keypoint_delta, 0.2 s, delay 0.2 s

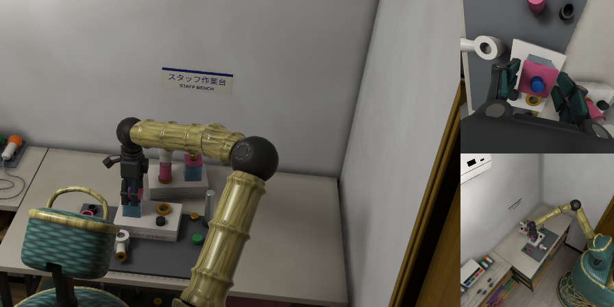R -205 1345 1607, 0 100 0, 7 0 100, 70. Camera 1481, 4 59 81, 100 -7 0

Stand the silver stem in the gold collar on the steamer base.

R523463501498499505501499495
